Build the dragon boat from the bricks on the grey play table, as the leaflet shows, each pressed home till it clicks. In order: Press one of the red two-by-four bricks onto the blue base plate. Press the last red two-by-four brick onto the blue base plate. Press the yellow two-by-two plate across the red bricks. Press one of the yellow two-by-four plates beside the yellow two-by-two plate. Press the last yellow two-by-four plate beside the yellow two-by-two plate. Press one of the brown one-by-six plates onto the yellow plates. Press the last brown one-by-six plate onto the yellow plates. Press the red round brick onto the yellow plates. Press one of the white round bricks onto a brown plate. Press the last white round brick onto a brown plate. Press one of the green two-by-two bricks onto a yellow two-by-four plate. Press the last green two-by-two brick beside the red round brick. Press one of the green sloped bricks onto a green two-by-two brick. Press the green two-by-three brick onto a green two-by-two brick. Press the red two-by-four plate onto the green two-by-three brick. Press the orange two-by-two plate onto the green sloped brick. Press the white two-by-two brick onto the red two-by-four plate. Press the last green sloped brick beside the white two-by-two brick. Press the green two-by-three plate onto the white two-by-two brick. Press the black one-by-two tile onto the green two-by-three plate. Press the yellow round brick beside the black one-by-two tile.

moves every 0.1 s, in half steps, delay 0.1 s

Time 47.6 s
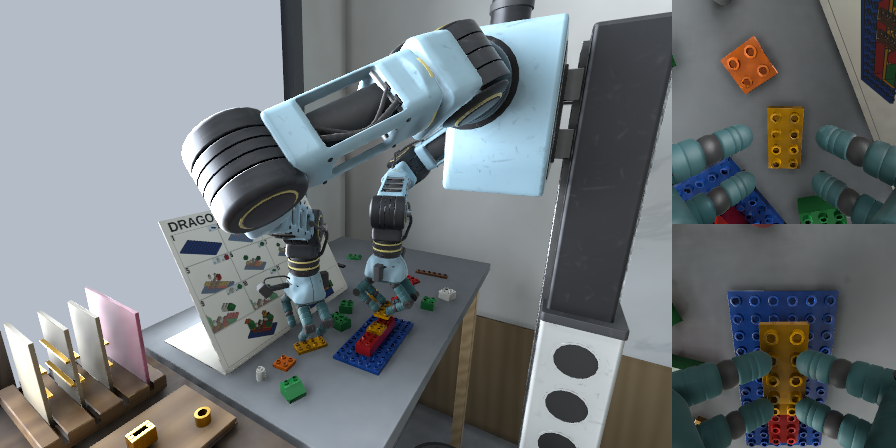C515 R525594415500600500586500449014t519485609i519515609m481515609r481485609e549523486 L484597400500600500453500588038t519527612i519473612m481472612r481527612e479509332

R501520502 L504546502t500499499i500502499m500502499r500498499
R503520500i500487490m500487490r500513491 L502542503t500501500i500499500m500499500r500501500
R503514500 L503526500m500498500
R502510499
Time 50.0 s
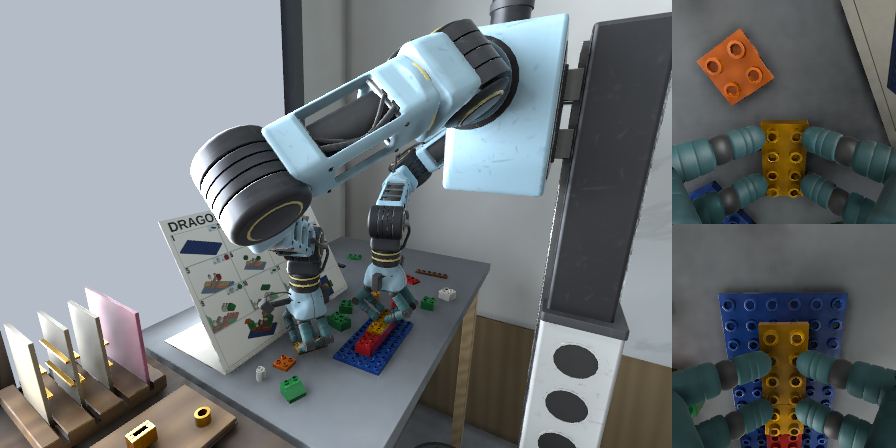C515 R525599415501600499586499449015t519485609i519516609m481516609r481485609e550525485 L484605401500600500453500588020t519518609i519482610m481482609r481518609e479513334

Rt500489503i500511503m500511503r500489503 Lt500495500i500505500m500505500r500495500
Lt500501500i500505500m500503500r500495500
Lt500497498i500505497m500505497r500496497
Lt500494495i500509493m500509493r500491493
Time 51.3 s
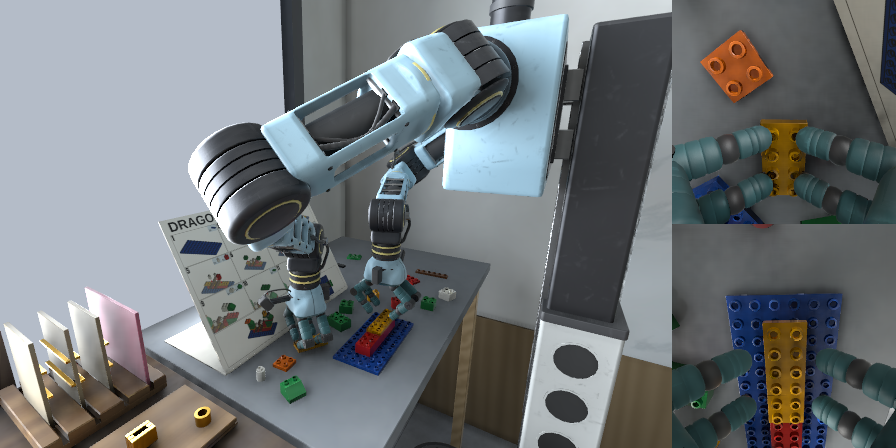C515 R525595416501600499585499448039t519473612i519528612m481527612r481473612e549523487 L484603401500600500455500590014t519515609i519485610m481485610r481515610e479512333

R525494630500552500500 L540470498500592500500
R527502651500560500500 L549478497500608500500
R528504659503562500500 L551484495500616500500
R528504659502564499500 L551486495500618500500
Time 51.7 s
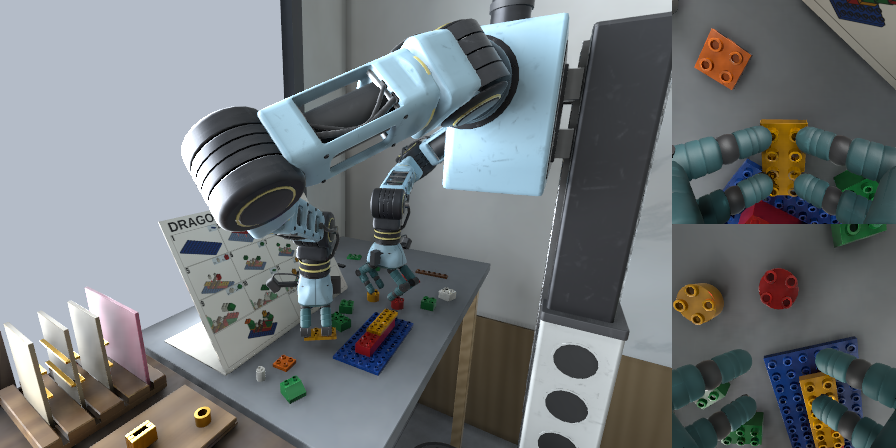C515 R528593435500600499569499428039t519473612i519528612m481527612r481473612e560520503 L490597400500600500500500600014t519515609i519485610m481485610r481515610e478509333

R528504659502564499500 L550488494500618500500
R530504661502564499500e613458571 L551488495500618500500e490490517
R530504661503564500500e610454557 L551488495498618501500e487490519
R530504661503564500500e606452545 L551486495498618501500e486490522
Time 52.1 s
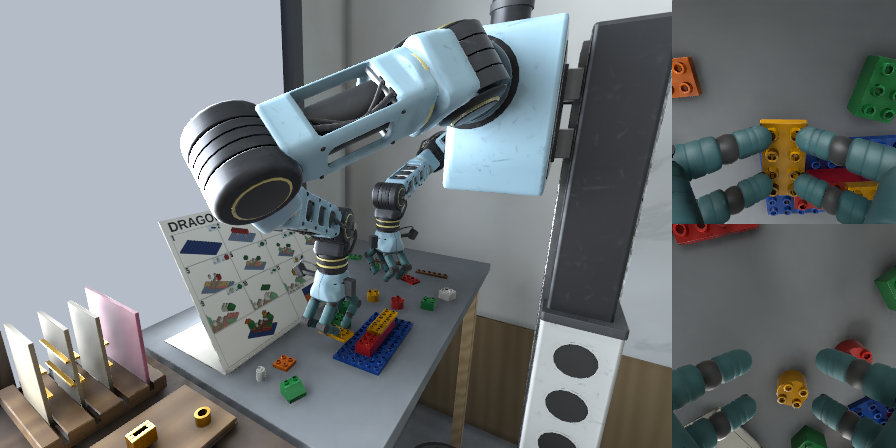C515 R533594462500600499538499407039t519473612i519528612m481527612r481473612e580515518 L498595399500600501564500577014t519515609i519485610m481485610r481515610e477507334

R530504661503564500500e599456532 L550488494497618500500e488490524
R530504661502564499500e590458522 L550488494499618498500e486490525
R530504658502562499500e578460516 L550488494499618498500
R528502655502560499500 L548488495500614500500
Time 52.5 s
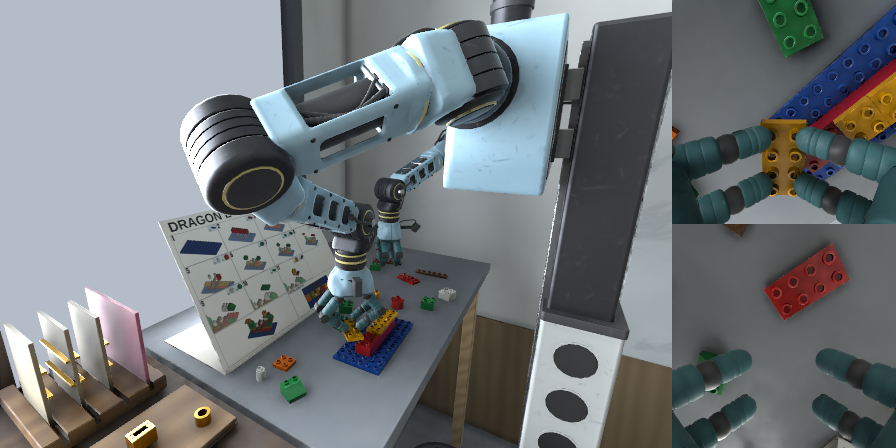C515 R537594489500600499501499400039t519473612i519528612m481527612r481473612e597507525 L507593399499600500598501518014t519515609i519485610m481485610r481515610e475506338

R524506633503552500500 L541494495500600500500
R519512602503540500500 L532504497500576500500
R511514563501526502500 L522508496499550498500
R507510530 L512508496
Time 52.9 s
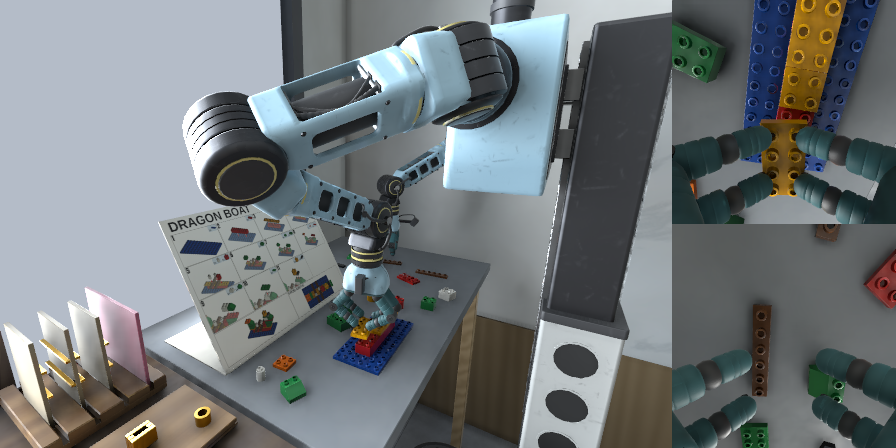C515 R541596513500600500470500405039t519473612i519528612m481527612r481473612e606502526 L514592398499600500591501459014t519515609i519485610m481485610r481515610e473505342

hold
hold
R502498499
hold
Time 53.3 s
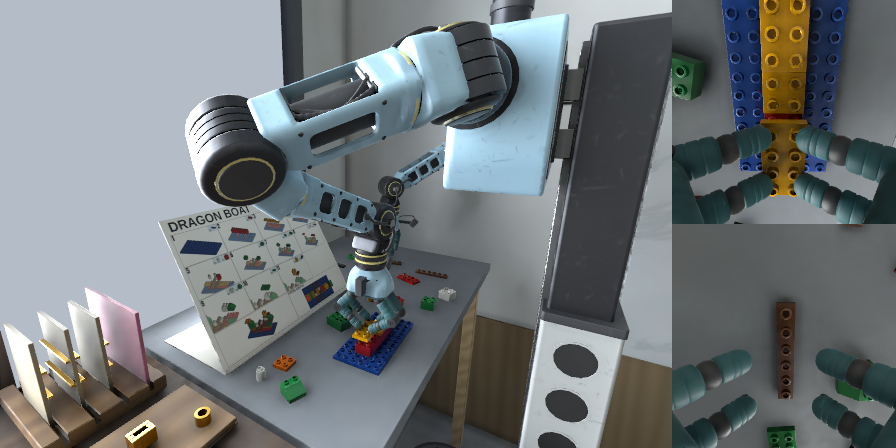C515 R542597517500600500464500407039t519473612i519528612m481527612r481473612e607502526 L515593398500600500586500449014t519515609i519485610m481485610r481515610e473505344

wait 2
R499498496
L500500497
R499498496
hold
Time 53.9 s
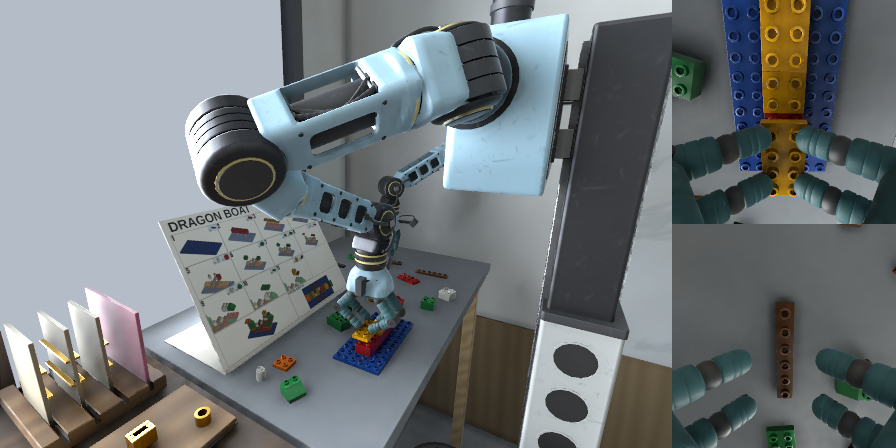C515 R542597517499600500464500407039t519473612i519528612m481527612r481473612e607502526 L515593398500600500586500449014t519515609i519485610m481485610r481515610e473505344

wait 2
R500512497t500503498i500497498m500497498r500503498 L499508498
R500526497 L498516497500502500500
R500540497t500503498i500497498m500497498 L499522496
R500544497t500503499i500497499m500497499r500503499 L500522497
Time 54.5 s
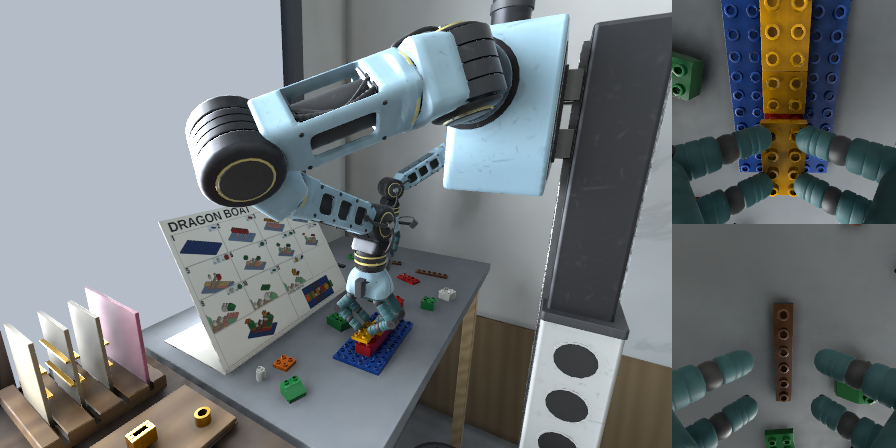C515 R542599516500600500464500407035t519475610i519526611m481526610r481474611e606503526 L515594398500600500586500449014t519515609i519485610m481485610r481515610e473506344

R500540497t500503499i500497499m500497499r500503499 L503516500
R502530499t500503499i500497499m500497499 L501510502
Rt500501499r500502499
Rt500503499i500495498m500496498r500505498 L502504499t500492495i500513490m500513490
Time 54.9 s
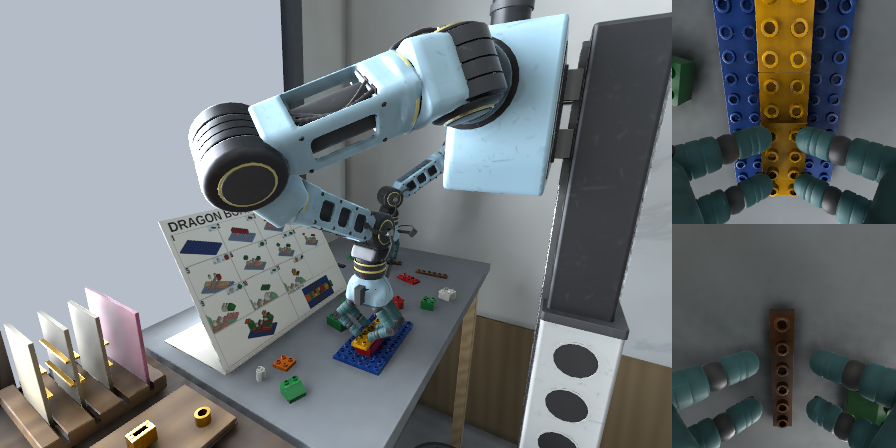C515 R541606516500600500464500407029t519478609i519523610m481523609r481477610e604507525 L515598398500600500586500448014t519515609i519485610m481485610r481515610e473507345

Rt500501500i500498499m500498499r500502499 L502508499
Ri500499500m500499500r500501500 L502514499
Ri500501501m500501501r500499501 L500518497
L500520497
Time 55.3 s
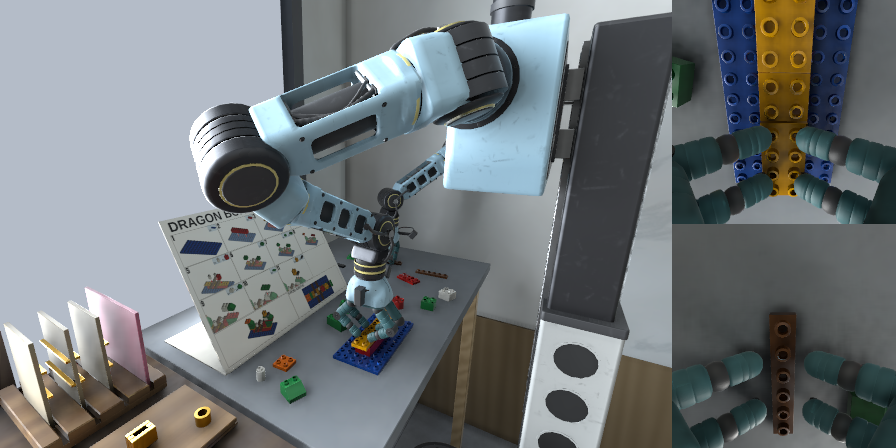C515 R542606516500600500464500407024t519480608i519520608m481520608r481480608e604507525 L515598398500600500586500448014t519515609i519485610m481485609r481515610e473507345

L500516497
hold
R499500498 L500508497
L500500497
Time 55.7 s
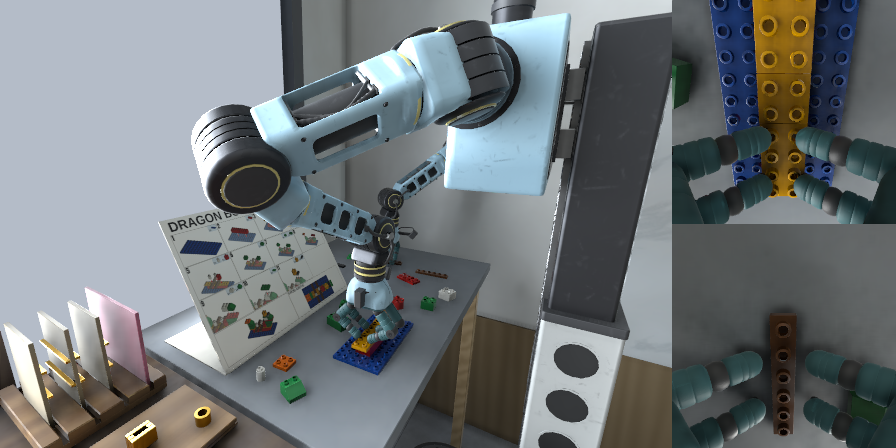C515 R542607516499600500464500407025t519479609i519521609m481521609r481479609e603507525 L515599398500600500586500448014t519515609i519484609m481484609r481515609e473508345

hold
hold
hold
Rt500505500i500495500m500495500r500505500 Lt500494496i500510494m500510494r500491494
L502500499t500498499i500503498m500503498r500497498
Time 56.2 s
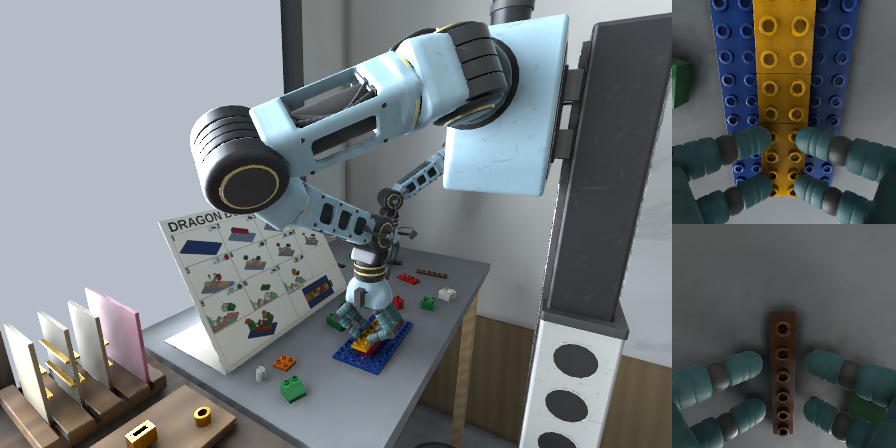C515 R541607516500600500464500407025t519479609i519521609m481521609r481479609e603507525 L515599398500600500586500448014t519515609i519484609m481484609r481515609e473508345

Ri500495500m500495500r500505500 Lt500501500i500499500m500499500r500501500
Rt500505500i500495500m500495500r500505500 Lt500504500i500496500m500497500r500504500
Rt500505500i500495500m500495500r500505500 Lt500506500i500494500m500494500r500506500
Ri500495500m500495500r500505500 Lt500512503i500488503m500489503r500512503
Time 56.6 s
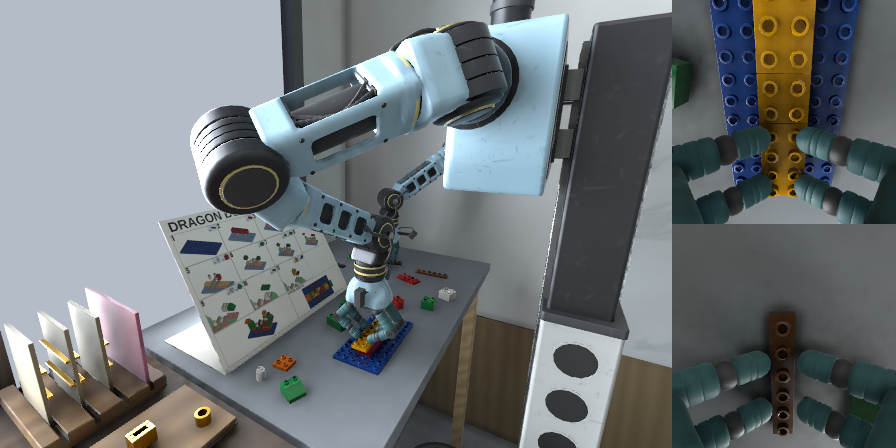C515 R541607516500600500464500407015t519485609i519516609m481516609r481485609e603507525 L515599398500600500586500448016t519516609i519484609m481484609r481516609e473508345

Rt500505500i500495500m500495500r500505500 Li500491503
Rt500500501i500499500m500499500r500501500
Rt500501499i500497497m500498498r500503497
Rt500501498i500496497m500497497r500503497
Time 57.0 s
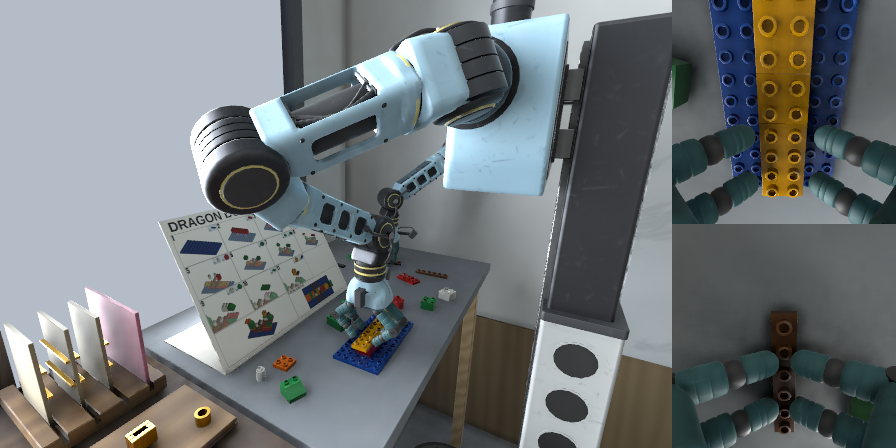C515 R541606516499600500464500407006t519489609i519512610m481511609r481489610e604507525 L515599398500600500586500448037t519527612i519474612m481474611r481526612e473508345

Rt500503498i500495497m500496497r500504497
Rr500505498 L502496499
R502500499i500495497m500495497r500505497 L502492499
R502498499t500504498i500494497r500506497 L500484497
R502490499i500493496m500494496r500506496 L499476498
